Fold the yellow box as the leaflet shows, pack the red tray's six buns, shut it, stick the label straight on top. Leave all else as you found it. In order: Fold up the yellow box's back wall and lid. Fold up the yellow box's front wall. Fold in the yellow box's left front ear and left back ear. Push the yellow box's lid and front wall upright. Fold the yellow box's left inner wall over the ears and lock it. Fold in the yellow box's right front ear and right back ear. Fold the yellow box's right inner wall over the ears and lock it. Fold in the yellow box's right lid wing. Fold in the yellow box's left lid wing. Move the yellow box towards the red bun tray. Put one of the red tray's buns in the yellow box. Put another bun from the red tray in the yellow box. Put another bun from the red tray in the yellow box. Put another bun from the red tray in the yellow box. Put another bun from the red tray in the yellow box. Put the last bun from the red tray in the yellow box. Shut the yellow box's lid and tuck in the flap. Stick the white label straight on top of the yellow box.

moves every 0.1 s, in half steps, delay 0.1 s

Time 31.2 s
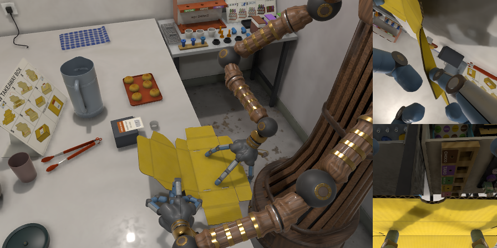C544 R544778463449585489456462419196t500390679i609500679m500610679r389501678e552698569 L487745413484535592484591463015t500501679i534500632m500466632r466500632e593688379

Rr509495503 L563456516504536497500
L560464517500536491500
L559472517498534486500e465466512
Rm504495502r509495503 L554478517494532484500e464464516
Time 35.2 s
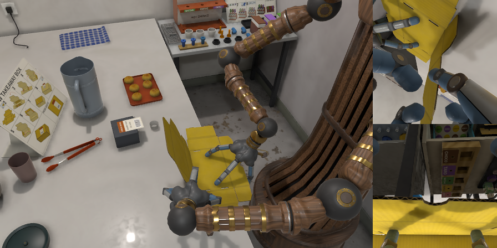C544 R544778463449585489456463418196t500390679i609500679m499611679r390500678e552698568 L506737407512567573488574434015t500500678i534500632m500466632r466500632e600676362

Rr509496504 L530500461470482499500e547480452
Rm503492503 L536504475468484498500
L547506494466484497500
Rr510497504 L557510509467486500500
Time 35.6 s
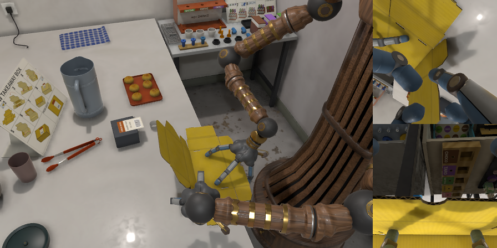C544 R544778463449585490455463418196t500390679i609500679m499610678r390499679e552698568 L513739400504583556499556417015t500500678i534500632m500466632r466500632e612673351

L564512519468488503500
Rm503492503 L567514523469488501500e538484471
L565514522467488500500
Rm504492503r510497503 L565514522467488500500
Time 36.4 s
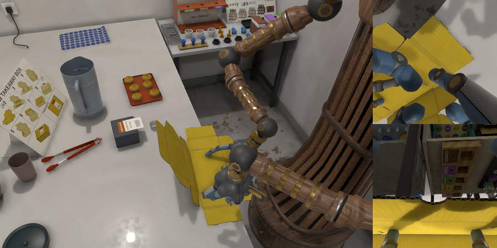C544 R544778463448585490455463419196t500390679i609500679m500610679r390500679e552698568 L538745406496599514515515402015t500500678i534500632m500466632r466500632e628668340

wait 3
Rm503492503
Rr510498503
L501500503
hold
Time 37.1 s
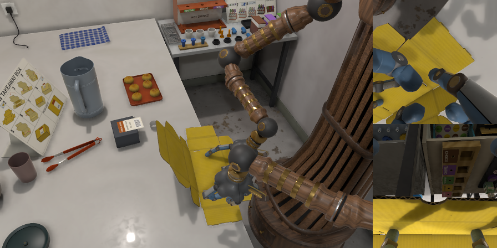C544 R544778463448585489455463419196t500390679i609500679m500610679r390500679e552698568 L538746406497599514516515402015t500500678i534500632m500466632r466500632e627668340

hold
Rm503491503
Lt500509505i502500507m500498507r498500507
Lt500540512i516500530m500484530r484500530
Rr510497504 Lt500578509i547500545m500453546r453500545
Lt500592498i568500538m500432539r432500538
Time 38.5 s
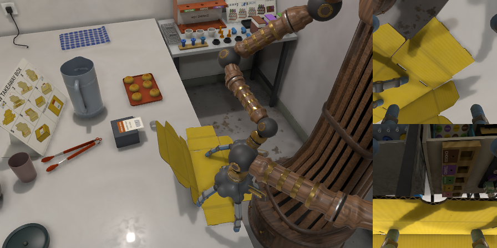C544 R544778463448585489456463418196t500390679i609500679m500610679r390500679e552698568 L537746406497599513516514402196t500610679i609500679m500390679r391500679e627668340

R513508510501494494500 L494528522471496500500e439488526
R513508510501494494500 L495528520471496502500e440488529
R514506509501494494500 L494526517472494502500
R512506508501494494500r510498503 L494528517475494501500
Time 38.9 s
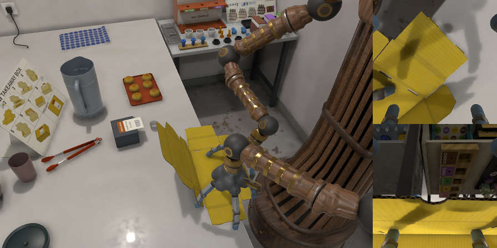C544 R546778464449585487459463417196t500390679i609500679m500610679r391500679e551697570 L536753409497600492519493402196t500610679i609499679m500390679r390500679e616666345

R508506506m502491503 L499538511482498500500
R505504504 L500544504
R499490502501504494500r509498502 L502540501
R498478499501508494500r508498502 L502532501
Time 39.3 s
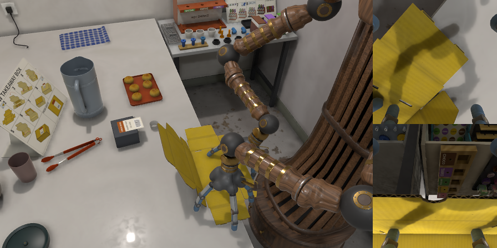C544 R547777465450585486460463416196t500390679i609500679m502609679r392499680e551697571 L535761410497598482521483404196t500610679i609499679m500390679r390500679e609668351

R528478502501508498500m499494502 L502528501
R564484506499506502500m498504499r495501499 L504534500m501502501
R588494511500504504500m498507498r492502498e518528480 L505530498m502507503
R598504513499502506500m498508497e521532474 Lm502513505
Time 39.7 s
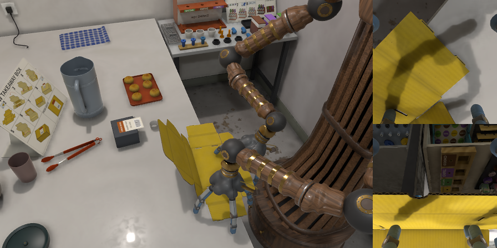C544 R556774466449585489456463418194t500390679i609500679m501603681r396498681e553699570 L535765411495599487521489403196t500610679i609499679m499379674r390500679e612672350

R600508512498500508500e527536471 Lm502517507e472496518
R600510512498500508500e531538468 Lm503520508
R594516511500500509500 Lm503522509
R579528511499500511500 Lm503524509
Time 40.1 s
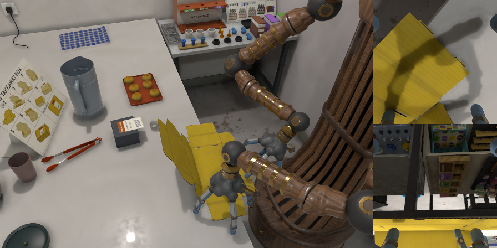C544 R577776469444582488458459419196t500390679i609500679m500610679r391500679e559707564 L535766411494599489522490403196t500610679i609499679m499379674r390500679e613672350

R538556505497500516500 Lm503526510
R494574499496500518500 Lm503527510
R465552495499500511500 Lm503529510
R453514491499500502500e481484502 Lm502530510
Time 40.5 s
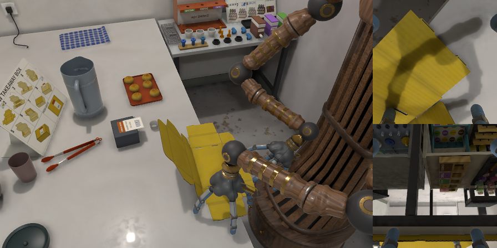C544 R582788469435574486463453420196t500390679i609500679m500610679r391500679e565713558 L535766411494599489522491403196t500610679i609499679m500382675r390500679e613672350

R466478493496502498500 L508518497m502530509
R486452493495504497500 L510518498m502531509
R488442497 L515518501m504530508
R484442497m496504499 L518518500m505530508
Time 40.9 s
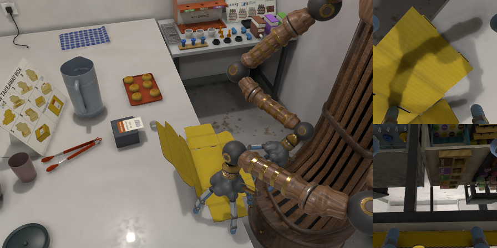C544 R577782467435575486462452421196t500390679i609500679m503606680r391500679e562711559 L535765411494599490522492403196t500609679i609499679m498388678r390500679e613672349

R473444496499502497500 L516520499
R463448494498502495500m495506498 L512522497481502493500m507527507
R455456492499502488500m493508497 Lm508526507
R449464491502504481500m492510496r499500499e477472525 Lm509525507
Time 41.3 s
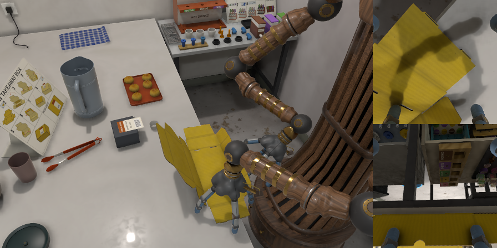C544 R571772466438577486460454420194t500390679i609500679m505603681r391499679e559707561 L536765411493599491523493403196t500609679i609499679m496392679r390500679e615673349

R440476491502504477500m492512496 Lm510525507
R436488490502504477500m491512496r499500500 Lm511524506
R449498491500504480500m491511496
R470500497501504485500 Lm512523506
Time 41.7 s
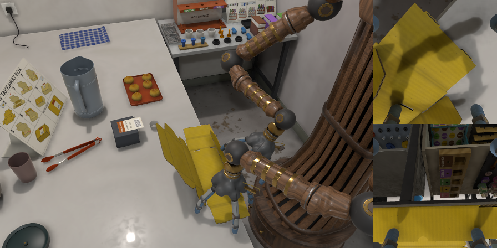C544 R559768463452587490453464419196t500390679i609500679m500611679r390500679e554702566 L536765411493599491524493403196t500609679i609499679m497393680r390500679e615673349

R503478504502502487500 L508520497m512522506
R531454508502502486500m496503498 L506520496m513521506
R548444511503504484500m496503498e501502494 L504520495m513521505
R558450514504504482500m499499500e502506490 L504520497
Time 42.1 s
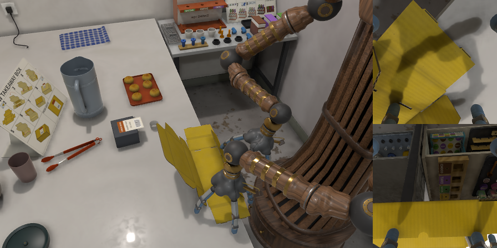C544 R563762464461592491450471419196t500390679i609500679m496615677r390500679e554701568 L535765411493599491524493403196t500609679i609499679m501393680r390500679e615673349

R562458514504502482500m500499500e500504487 L504520497m508520505
R565468513503500484500m503496502e486486482 L502520496m506518505
R542482509502500490500m504495502e484482486 Lm505517504
Rm504496502e492492494
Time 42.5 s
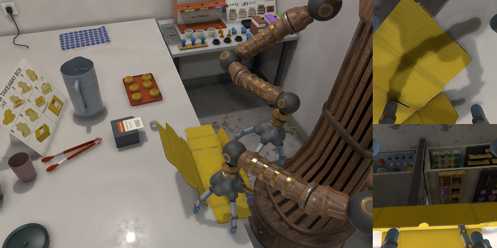C544 R576754467472596493446478418196t500390679i609500679m497613677r390500679e553700565 L534765411494599491523492403196t500609679i609499679m508394680r390500679e614672349

L507520499m499516504
R501498503501500498500 Lm498515504
Lm497515504
Lm499514504
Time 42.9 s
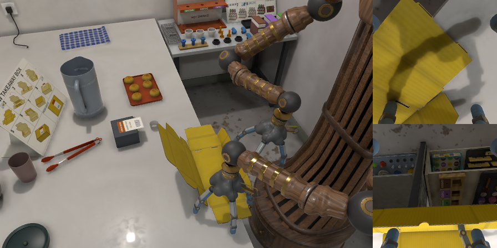C544 R576754467473596494446480418196t500390679i609500679m500610679r390500679e552699564 L535765411494599491522492403196t500609679i609499679m507394680r390500679e613672349

Lm498513504
Lm497513504
Lm497512504
R499500502 Lm496512504
Lm495511504
Lm494511504
Lm493510504
Lm493511504
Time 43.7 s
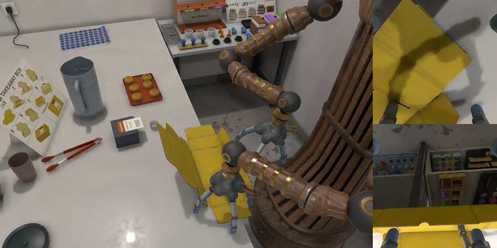C544 R576754467473596494446480418196t500390679i609500679m500610679r390500679e552699565 L535765411495599490521492403196t500609679i609499679m504392679r390500679e613672349

Lm494511504
hold
hold
Lm498514505
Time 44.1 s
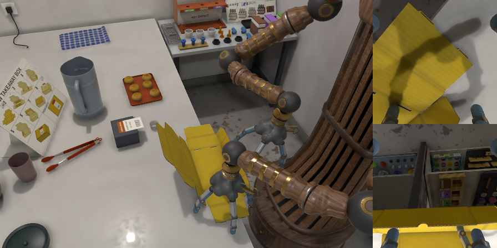C544 R576754467473596494446480418196t500390679i609500679m500610679r390500679e552699565 L535765411494599490521492403196t500609679i609499679m498389679r390500679e613672349

R502498505
R507484532502494492500 L507518499480496504500m499514505
R507468565501486485500 L512518499479496512500m499515505
R478468574496482485500 L511518501478496509500m500516505
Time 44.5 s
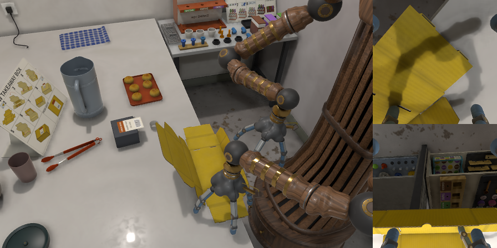C544 R577751472477597494448483416196t500390679i609500679m500610679r390500679e552698568 L535765411490599489522492403196t500610679i609499679m497388678r390500679e614672349

R445476565489482486500 Lm501517505
R424480562487480485500 Lm503517505
R419480564484480486500e525434638 L504518497m504517505
R416478564484480486500e534436629
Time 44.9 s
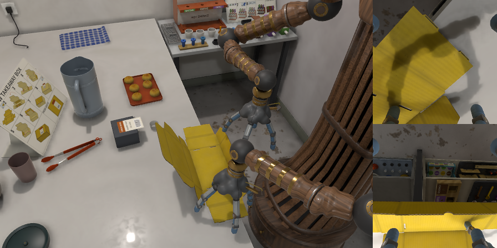C544 R565746486489598484459481411196t500390679i610500679m500610679r390500679e553688595 L535765411486598488524491403196t500610679i609499679m497389678r390500679e617673348

R416478564484480486500e541444610 Lm504517505
R419480559481482489500 Lm505517505
R421484551476484491500 Lm505518506
R421488540471486491500 Lm506518506
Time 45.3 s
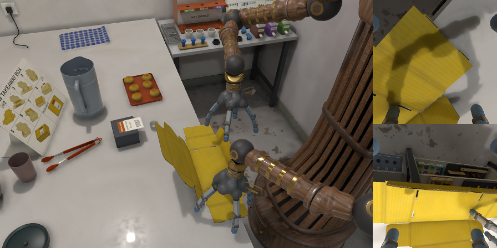C544 R547742498502595470470472409196t500390679i610500679m500610679r390500679e561676620 L535765411486598487524491403196t500610679i609499679m497389678r390500679e617673348

R422490534468490494500 Lm506518506
R422492529467492495500 Lm507518506
R423492528467492495500 Lm507519506
R428492526466492493500
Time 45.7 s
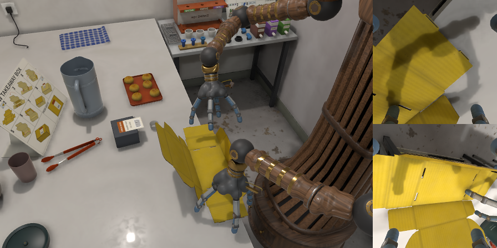C544 R530739505511585448475452416196t500390679i610500679m500610679r390500679e573677631 L535765411486598487525491403196t500610679i609499679m498389678r390500679e617673348

R435494520468492489500 Lm507519506
R442496515472490485500
R447496508474488481500 Lm507519506
R451496506474488479500e462520453
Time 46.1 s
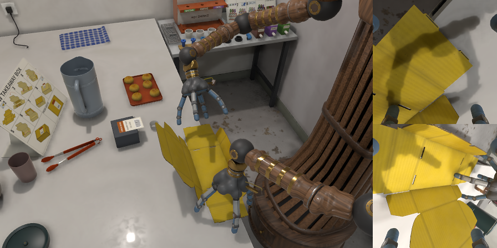C544 R516737509524568431475436428196t500390679i610500679m500610679r390500679e576684629 L535765411486598487525491404196t500610679i609499679m499389678r390500679e617673348

R451496506474488479500e456514448 Lm507520506
R450496507474488479500 Lm507520506
R451496506474490479500 Lm508520506
R461498493474492481500
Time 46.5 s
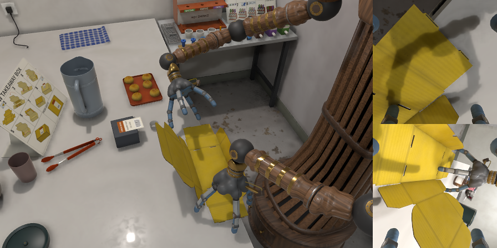C544 R505735510541548422470427439196t500390679i610500679m500610679r390500679e568688617 L535765411486598487525491404196t500610679i609499679m499389679r390500679e617673348

R474502475473496483500
R492502456479498488500e475518442
R508502446488500492500e488514461 Lm507520506
R520494452495502497500e502514486
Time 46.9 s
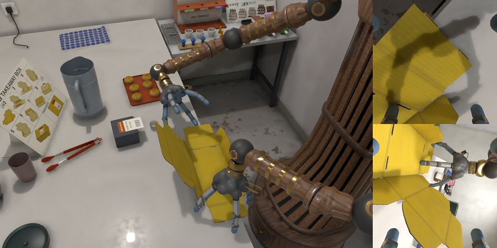C544 R500735504548528417462421452196t500390679i610500679m500610679r390500679e560692603 L535765411486598488525491404196t500610679i609499679m500390679r390500679e617673348

R533486467 Lm507521506
R540490486499504511500
R544502496500506524500
R547510500500506533500
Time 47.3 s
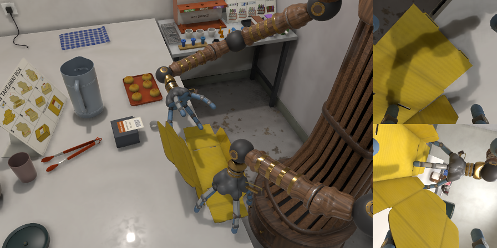C544 R507734498545529415465418454196t500390679i610500679m500610679r390500679e565696605 L535765411486598488525492404196t500610679i609499679m500390679r390500679e617673348

R547512500499506535500e564526542
R545512499502508534500
R541512497503508532500r501501500
R537516493503510530500
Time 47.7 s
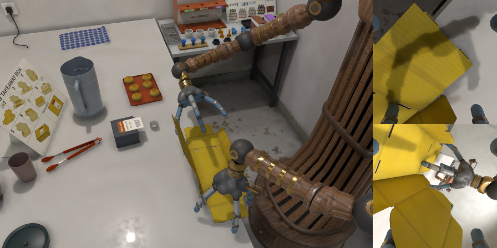C544 R516737498531539413486412455196t500390679i610500679m500610679r390499679e580703615 L535765411486598488525492404196t500610679i609499679m501391679r390500679e617673348

R533518491505512531500
R531520490507512532500e560516522
R531520490508512530500 Lm506520505
R528516493511510527500r502502500 Lm505519505
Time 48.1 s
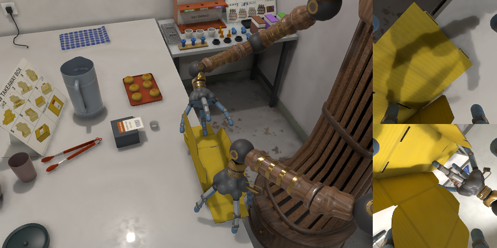C544 R523741496512548413503412452196t500390679i610500679m500610679r390499679e596708620 L535765411486598488525492404196t500610679i609499679m501391679r390500679e617673348

R521510497518506522500
R514510498524504520500 Lm504517505
R509510500526502519500 Lm504516505
R505512498526504521500
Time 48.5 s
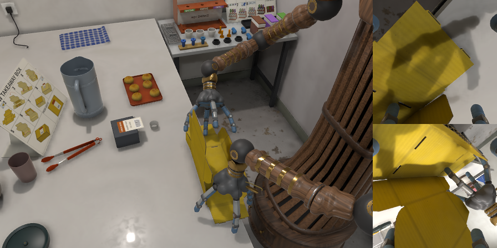C544 R526745496498560420514421440196t500390679i610500679m500610679r391499678e602707625 L535765411486598488525492403196t500609679i609499679m502393680r390500679e617673348

R501514494521508521500t500501500i499500500m500498500r502502501 Lm503515505
R497510492512506517500t500504501i494500502m500493502r508501502
R493506492t500511503i483500505m500483505r519501505 Lm503514504
R491504496499498502500t500521505i468500507m500468507r534501507 Lm502514504
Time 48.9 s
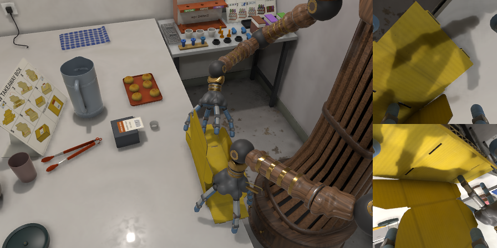C544 R525748496486568428520431430194t500393679i607500680m500606680r393498679e601705627 L535765411486598488524492403196t500609679i609499679m501393680r390500679e617673348

R491504496t500530505i454500505m500454505r547502505 Lm502513504
R489504495499496502500t500525503i459500502m500460502r541503502
R490504493499496502500t500519499i469500497m500472497r532503497 Lm503510503
R492504494498496499500t500480494i524500493m500529493r479503494 Lm503509503
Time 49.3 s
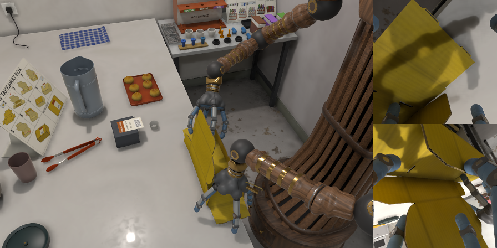C544 R523748495485567427522430432118t500424685i567500686m500561686r433497685e600706626 L535765411485598488524492403196t500609679i609499679m500394680r390500679e617673347

R491504496498496499500t500485495i521500492m500523495r479503494
R489504495498496499500t500500496i517500492m500516495r482503494 Lm503508503
R489504495498498499500t500503498i516499492m500511497r483503494 Lm503507503
R492504498491496500500t500493499i519499495m500515498r479503495
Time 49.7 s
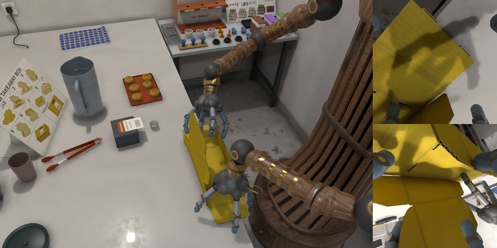C544 R520749494487566426523429433142t500417680i584500678m500578680r417499678e598706624 L535765411485598488524492403196t500609679i609499679m500393680r390500679e617673347

R497504501484494501500t500488500i512500498m500507500r487503498 Lm504508503
R500504504480496500500t500498499m500502499r502500501 Lm504509503
R500502504478496499500t500499500i503500501m500503500r505499504 Lm504509503
R500502500485496499500t500492499i508500501m500510499r499498503
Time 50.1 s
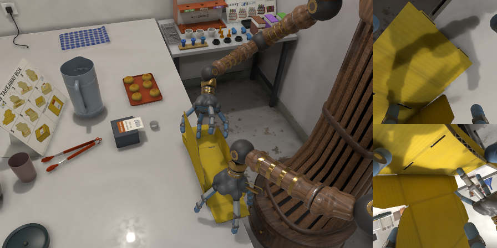C544 R520749494490557418524422443158t500410679i599500674m500588679r404501676e601708624 L535765411486598488525491403196t500609679i609499679m499390679r390500679e617673348

Ri507500502m500511500r496499503 Lm504509503
R501502498498500499500t500489499i500500503r497499501
Rt500488499i494500503
Rt500487498i492500503 Lm505510503
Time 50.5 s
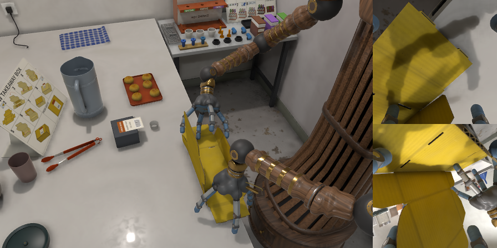C544 R520749494491553416525419447171t500409680i606500676m500599679r400500679e603710623 L535765411486598487525491404196t500609679i609499679m499390679r390500679e617673348

R499508493506508501500t500486498i492500503
R496512485513520502500t500485497i493500502r501501500
R496510485511518501500t500483497i494501502e496500500
R497508492504508500500t500482496i495501501
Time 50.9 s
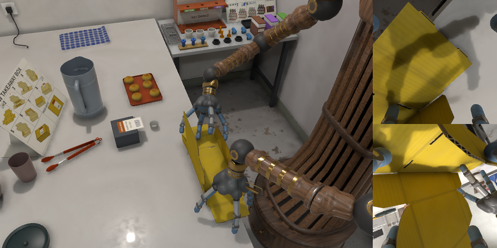C544 R519749493484558420521423440172t500408680i600499679m500599679r400499679e603709623 L535765411486598487525491404196t500610679i609499679m499390678r390500679e617673348

R499508497t500481496i496501501
Rt500480495i496502501r502502501
Rt500479495i497502501 Lm505511504
Rt500478494
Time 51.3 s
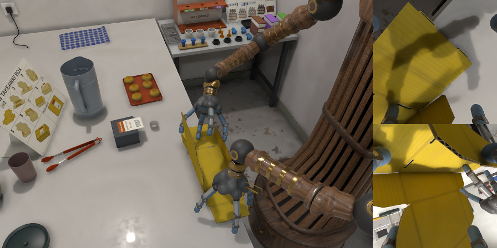C544 R519749492483559421520423439173t500407680i597499679m500599679r400499679e602709624 L535765411486598487525491404196t500610679i609499679m499390678r390500679e617673348

Rt500477494 Lm506511504
Rt500476493i499503500r503502500
Rt500476493r503503500 Lm506512504
Rt500475492i499504500 L506512501485500491500
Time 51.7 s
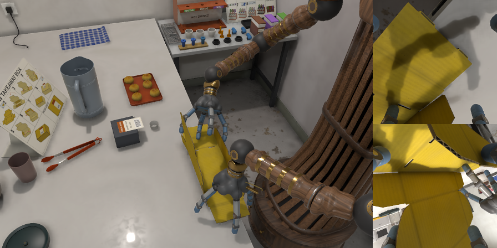C544 R519749492483558421520423439174t500406680i597499679m500599679r401499679e602709623 L535765411486598487525491404196t500610679i609499679m500389678r390500679e617673348

Rt500474492i499504500 L510484511491498482500
Rt500474492i499504500 L513460519500498478500t500499500i498501501m503509503r502500501
Rt500473492i500503500 L514462522513500486500i499501500m498499499r501500500e495486497
Rt500472492r500503501 L516482517522500495500t500497500i497500500m496496498r503500500
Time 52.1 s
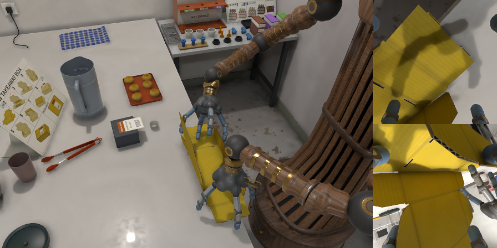C544 R518749492482559421520423439174t500405679i598500679m500599679r402500679e602709624 L537760414496599491526492404191t500609679i609500679m504399682r391500679e614672349

L511494510526500501500t500497501i495500501m497499499r505500501
Rt500471491 L503498508525500503500t500490503i485500504m498512503r515500504
L497500507525500503500t500497500i497500500m499501499r503500500
Rr500503500 L497502507523500502500t500494501i491500502m500508502r509500502
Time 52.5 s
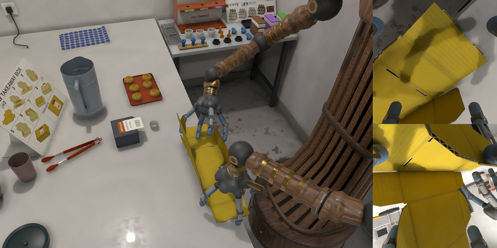C544 R518749492482558421521424439177t500403679i598501679m500599679r402500679e602709624 L539759417495599510525511404182t500602681i600500681m500401682r400500681e622675346

Rt500472491 L498502508519500502500t500503498i505500497m500494497r495500497
Rt500471490 L498502508513500502500t500499499i501500498m500499498r499500498
L499502506506500501500t500498499i501500498r499500498
Rt500471490 L499500506504500502500t500494499i498500499m500502499r502500499
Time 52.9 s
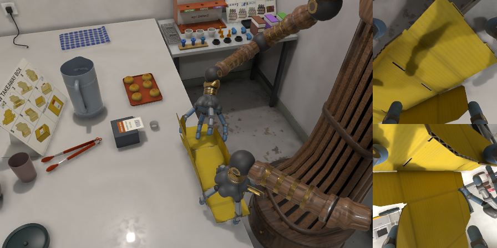C544 R518749492482559421521424439177t500403679i598501679m500599679r401500679e602709624 L538759419494597522525523406182t500602679i600500679m500400680r400500679e628679345

Ri500501501r500504499 L500500504t500495500i496500500m500504500r504500500
Rt500470489 L500500504502500501500t500498500i498500500m500502500r502500500
Lt500492501i487500502m500513502r513500502
Rt500470489 Lt500482502i473500503m500527503r527500503
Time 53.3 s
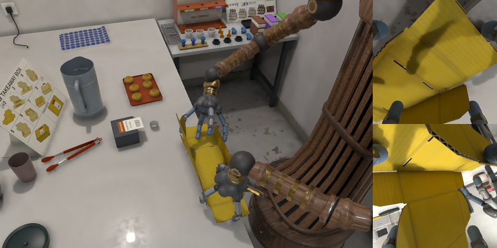C544 R518749492482559421520424439177t500402679i600501679m500599679r402500679e602709624 L538759420493597524525525406174t500596679i597500679m500403679r403500679e629680345

Rt500484496i498500500m500498500r503502500 L502500501t500476501i465500501m500535501r535500501
Rt500499500i493500501m500493501r508501501 Lt500485500i477500500m500523500r524500500
Rt500504501i490500502m500490502r511500502 Lt500515498i522500497m500480497r479500497
Ri493499502m500493502r508500502 Li535501496r466500496
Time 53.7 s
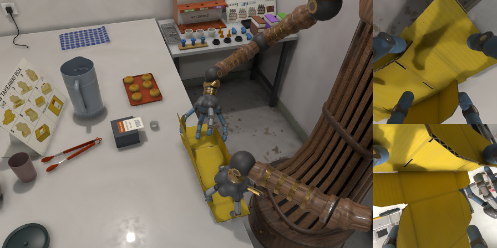C544 R518749492482559421520424438170t500406679i597501679m500596679r405500679e602709624 L538760420493597524525525406120t500574680i568500681m500435681r433500681e629680345

Ri495498500m500496500r505500501 Li537500494r463499494
Ri498497500m500500499r501500500 L503500499i513500497m500489498r487500497
Rt500496499i499497499m500502499r499500499 Li498500500r501500500
Rt500495499i500497500m500504499r498500499 Li492500502r507500502
